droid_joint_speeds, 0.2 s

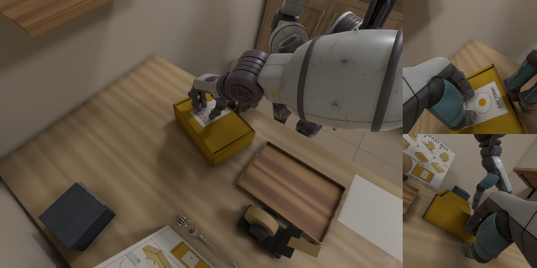R joints 16 14 -43 125 -42 -61 49, 542 27 826, 53 1 -85, 85 3 53, 25, tips 21 35 153, 30 80 155, 6 81 154. L joints 111 39 -114 102 96 -27 -22, 668 11 875, 6 -4 -100, -22 97 -5, 28, tips 17 -35 152, 30 -84 155, 6 -84 155. Torso joints 490. Base. Camera 901 369 1381, -28 -48 -84, -86 50 0

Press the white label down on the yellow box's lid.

[0.00, 0.00, 0.00, -0.01, 0.00, 0.01, 0.01, 0.79, 0.000, 0.000, 0.000, 0.000, 0.000, 0.000, 0.000, 0.000, 0.000, 0.07, 0.05, -0.15, 0.24, -0.33, 0.11, 0.38, 0.72, 0.009, 0.007, 0.002, 0.000, 0.000, 0.000, 0.000, 0.000, 0.000, 0.003, 0.000, 0.000, 0.00]
